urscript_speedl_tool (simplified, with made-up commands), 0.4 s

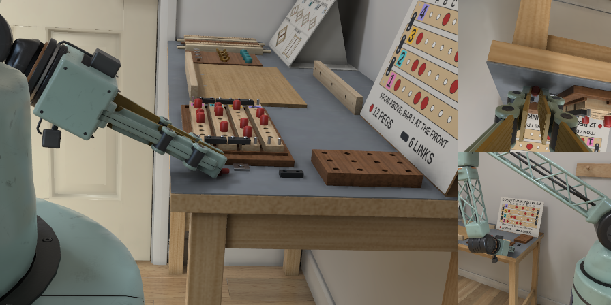R -13 301 869, 87 47 17, -19 0 98, 12. Camera 327, 2 32 95, 100 -6 0

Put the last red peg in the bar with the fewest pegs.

speedl(in_tool([-0.099, 0.001, -0.053, 0.00, 0.01, -0.01]), a=5)
rq_move(255)
